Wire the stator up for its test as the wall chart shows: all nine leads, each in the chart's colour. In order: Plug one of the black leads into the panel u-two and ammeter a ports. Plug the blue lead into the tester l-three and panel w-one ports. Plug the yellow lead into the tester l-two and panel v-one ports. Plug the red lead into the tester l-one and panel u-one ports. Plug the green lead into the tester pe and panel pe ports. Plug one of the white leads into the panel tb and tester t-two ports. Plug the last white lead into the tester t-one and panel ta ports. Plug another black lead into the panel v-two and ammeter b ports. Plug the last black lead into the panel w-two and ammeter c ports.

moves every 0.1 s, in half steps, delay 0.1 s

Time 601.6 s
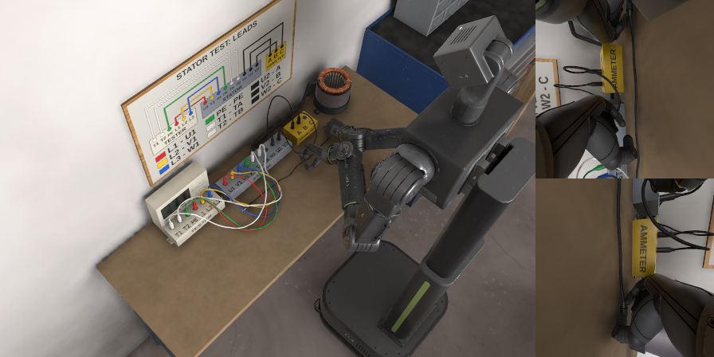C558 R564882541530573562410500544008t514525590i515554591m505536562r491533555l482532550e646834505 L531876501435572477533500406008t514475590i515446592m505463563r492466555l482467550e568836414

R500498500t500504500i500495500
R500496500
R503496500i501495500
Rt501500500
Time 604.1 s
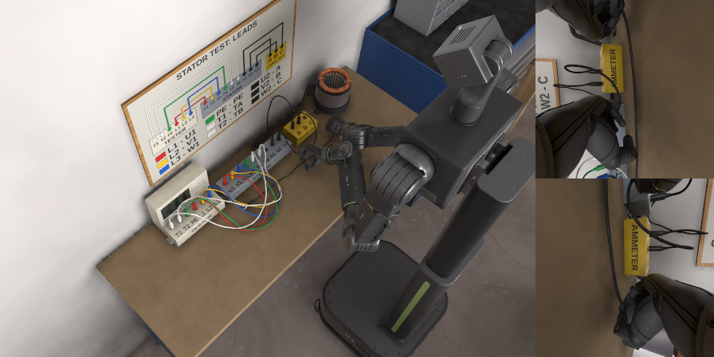C558 R565878541530573561410500544002t514528591i516548592m506538552r492535547l482535543e647835506 L531876501435572477533500406008t514475590i515446592m505463563r492466555l482467550e568836414

R593448532498510530500e605498466 L508498494
R597448531499512528500e607486485 L508498494
R595452528499510528500 L506498495
R592456520498510527500 L504498495
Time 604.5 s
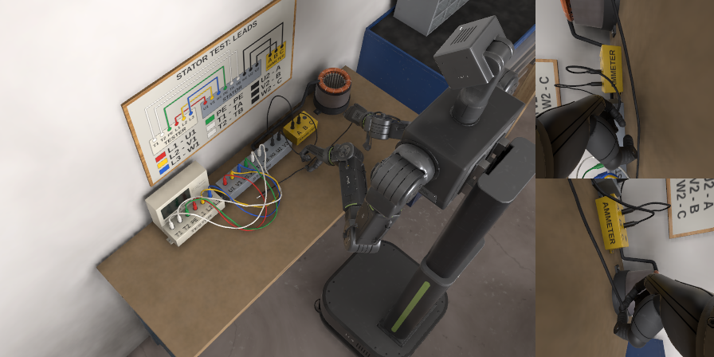C558 R582869546519580557415484551002t514528591i516548592m506538552r492535547l482535543e665834501 L532876500435572477533500406008t514475590i515446592m505463563r492466555l482467550e568836413

R590462511497508522500 L505500494500502500500
R591466503497508522500 L505500494
R592468497496508521500 L507498492
R590470496496508521500 L505498491
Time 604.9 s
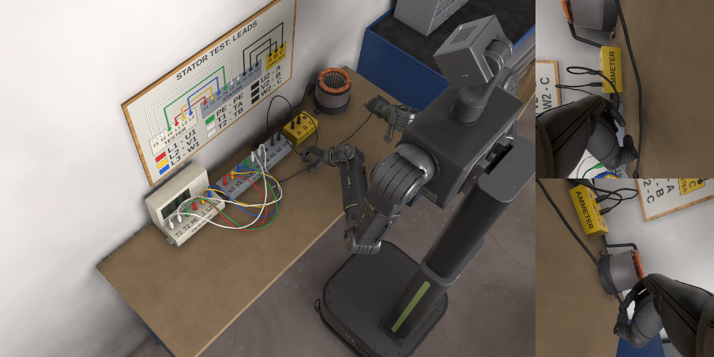C558 R597862548510583555421473555003t514528591i516548592m506538552r492535547l482535543e684828500 L533876500435572478533500405008t514475590i515446592m505463563r492466555l482467550e568836412

R590470496498508520500
R588472495498506520500 L505500494
R586472494498506520500e584424481 L505500494
R561486491498504514500 L505500494
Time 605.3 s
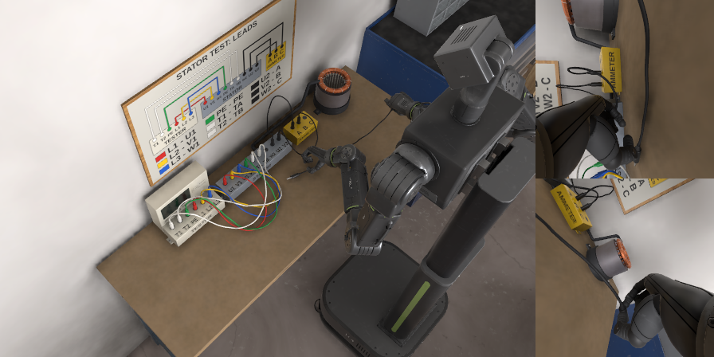C558 R613857548501585552427465559002t514528591i516548592m506538552r492535547l482535543e701817497 L534876499435572478533500405008t514475590i515446592m505463563r492466555l482467550e569836412

R524508482499504508500 L504498492
R495518481
R489514486
R494504492502500499500
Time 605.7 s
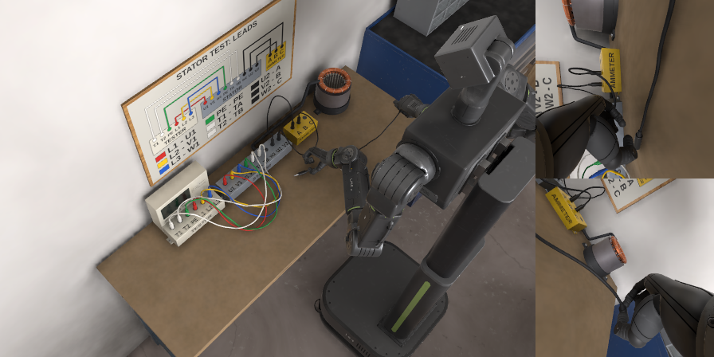C558 R618858545497586551431461561002t514528591i516548592m506538552r492535547l482535543e707811493 L534876498435572478533500405008t514475590i515446592m505463563r492466555l482467550e569836411

Rt504518488r500501499 L502500499
R502500499
L502500499
hold
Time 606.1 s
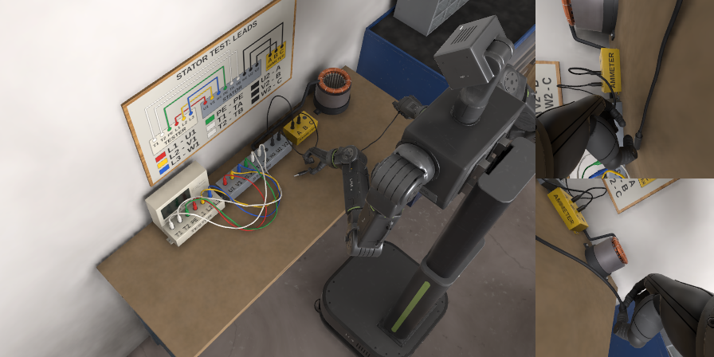C558 R617858545497586552430461561003t514528591i516548592m506538552r492536547l482535543e707812492 L534876498435572478533500405008t514475590i515446592m505463563r492466555l482467550e569836411

hold
R499500498 L496500498
hold
L499500498
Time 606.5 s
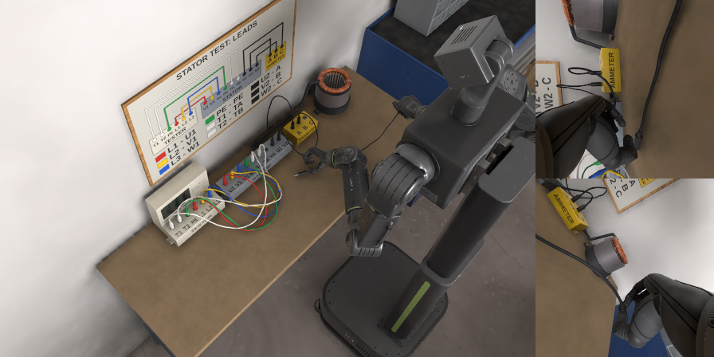C558 R617859545498586552430461561003t515528591i516548592m506538552r492536547l482535543e707812492 L534876498435572478533500405008t514475590i515446592m505463563r492466555l482467550e569836411

R499498498
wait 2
L494506492
L487514487
L484520482
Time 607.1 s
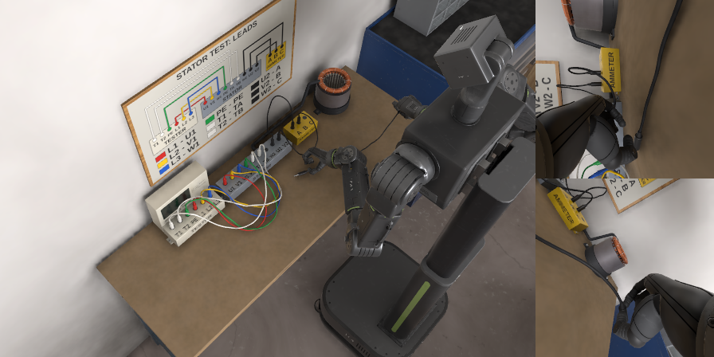C558 R617859545497586552430461561003t515528591i516548592m506538552r492536547l482535543e706812492 L534877497435572478533500405008t514475590i515446592m505463563r492466555l482467550e569836410

L486522485
L491522489
L495520494
L498512497
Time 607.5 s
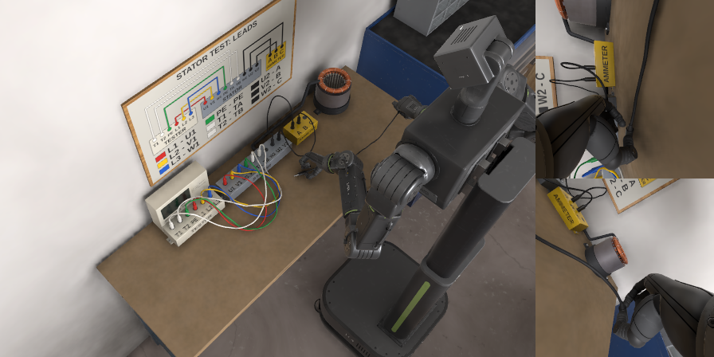C558 R617859545498586552430461561003t515528591i516548592m506538552r492536547l482535543e706812492 L531880495435572478533500405008t514475590i515446592m505463563r492466555l482467550e568836409

hold
L500504497499500498500
hold
hold
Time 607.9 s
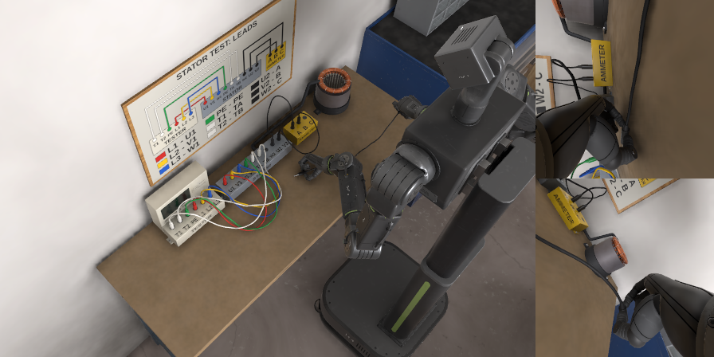C558 R617859545497586552430461561003t515528591i516548592m506538552r492536547l482535543e706812492 L531882495435572478533500405008t514475590i515446591m505463563r492466555l482467550e568836409

L499500498t500498500i500503500
L499496498t501496500i501505500
hold
L500496497t500497500i500505500
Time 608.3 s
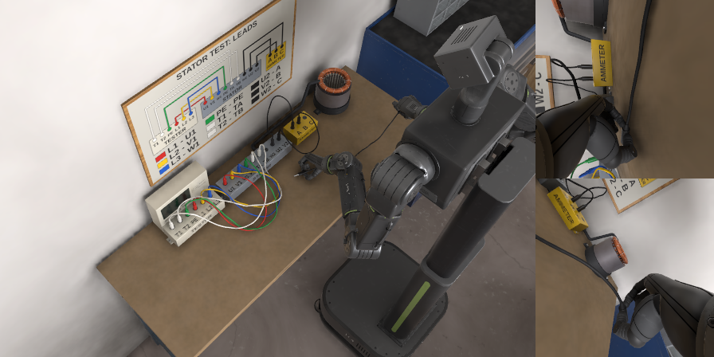C558 R617859545497586552430461561003t515528591i516548592m506538552r492536547l482535543e706812492 L531881495435573477533500405004t515473590i515449592m505463563r492466555l482467550e568836409

L500490497t500503500i500501500
L502480499t500495497i501507496m500500498r500500499l500500499
L502470503t502487493i503513492m500500497r500500497l500500498
L506466505t502482490i503517489l501500498
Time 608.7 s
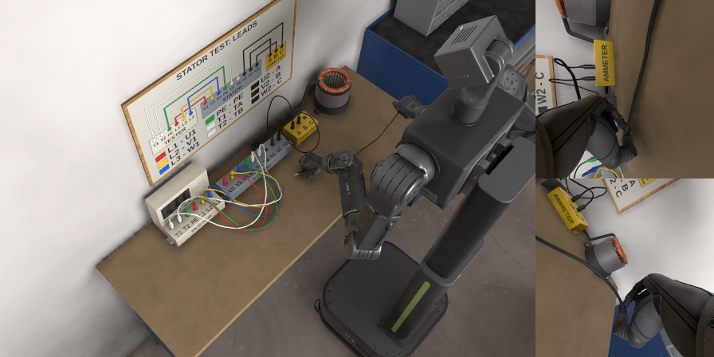C558 R617859545497586552430461561003t515528591i516548592m506538552r492536547l482535543e706812492 L531879495435573477532500405002t515472590i515452591m505463562r492466555l482467550e568836408

L505474504m500500497l501500498
Lt502482489i504517489r500500498l501499498
L500496500t502481489m500500497r500500498
Li503517488r500500498l500500498
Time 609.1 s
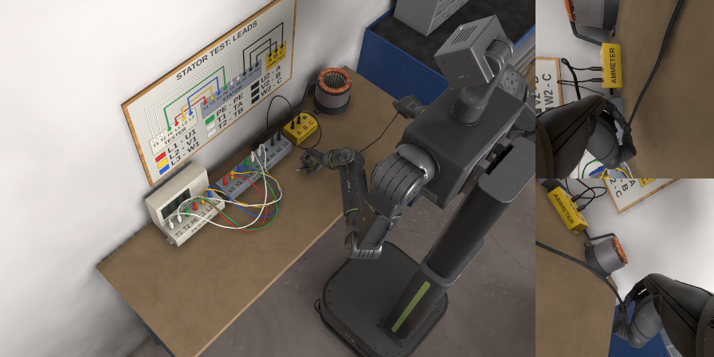C558 R617859545497586552430461561003t515528591i516548592m506538552r492536547l482535543e706812492 L532875496435573477532500405002t514472590i516452592m505463558r492466552l482466547e568836409

Li504518488m500500497r500500498l500500498
R496498498498500501500 L502496496502500499500
R472486499493500508500 L511478481512504493500t503480488m500500498r500500498l500500498
R446472502488502517500 L517460467523510484500
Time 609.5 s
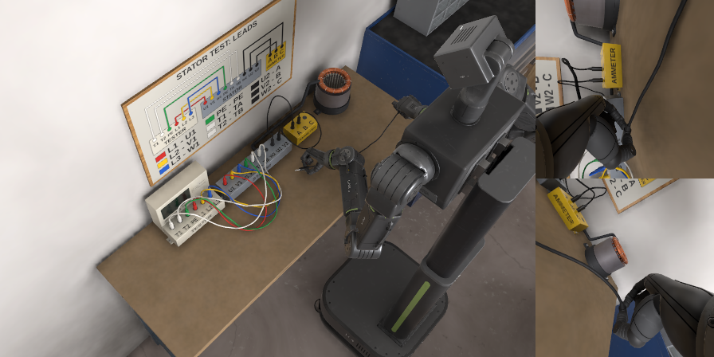C558 R617858545497586551431461561003t515528591i516548592m506538552r492536547l482535543e706812492 L532875496435573478532500405002t514472591i515452592m506463555r492466550l482466545e568836409

R427464501482504522500 L518446461531512478500i504518487m500499498r500499498l500499498
R422460500481502525500 L511442466532512475500
R420462501480502523500 L505440474530512474500
R421462503480502523500e445538530 L498442481528512471500e455476442
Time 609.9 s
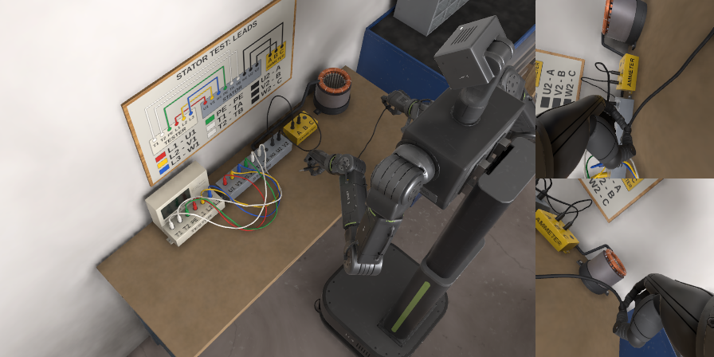C558 R604852545486590542437459566002t515528591i516548592m506538552r492536547l482535543e700818496 L536866490445583496527513405002t514472591i516452592m506462553r492465548l482465543e566834396

R421466503478504524500e438538528 L493446488525512468500r500499499
R423468502478504524500 L488448491524512466500
R423474502477504523500 L485450494520512464500
R424478500478504520500 L484454495519510462500
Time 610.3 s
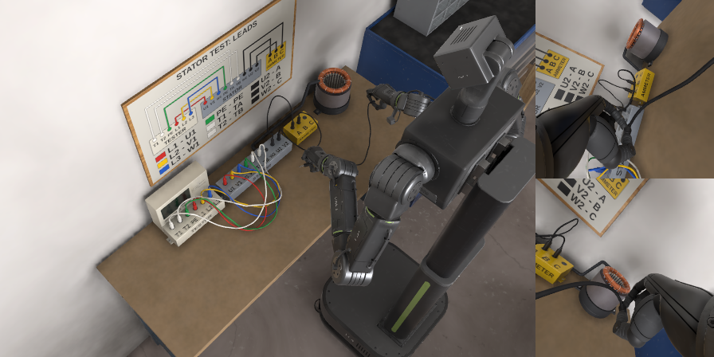C558 R591847546476592532444460572002t515528591i516548592m506538552r492536547l482535543e689825500 L535857489461591512523522405002t514472591i516452592m506462553r492464547l482465543e558830387

R426482499478504520500 L482456496515508461500
R428486498478504520500 L479458499515508461500
R429488500475504520500 L479460499512508460500
R430490501475504520500 L477462500512510460500
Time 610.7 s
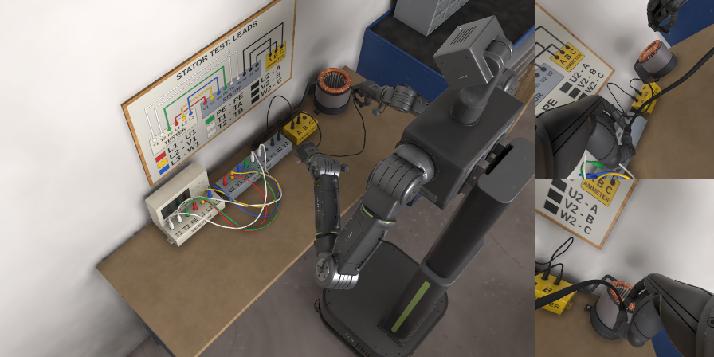C558 R575844545464591518452465580002t515528591i516548592m506538552r492536547l482535543e675831502 L532849489487596524524527407002t514471591i516452592m506462553r492464547l482465543e546824382

R430488501475506520500 L476466501511508459500
R430488498476506518500 L471466505508508458500
R430488498476506518500 L469468512507508457500
R430490498476504518500e436506509 L462468519505508458500
